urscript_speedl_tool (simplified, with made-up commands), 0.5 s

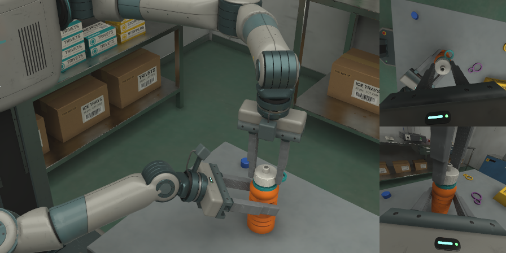R 172 827 878, 91 38 19, 21 -1 -98, 63. L 163 752 876, -1 100 0, 93 1 -37, 49. Camera 908, 0 58 81, 100 0 0

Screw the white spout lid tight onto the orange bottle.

right: speedl(in_tool([0.000, 0.000, 0.000, 0.00, 0.00, 0.00]), a=5)
right: rq_move(138)
left: speedl(in_tool([-0.002, 0.000, 0.001, 0.01, 0.00, 2.00]), a=5)
left: rq_move(170)
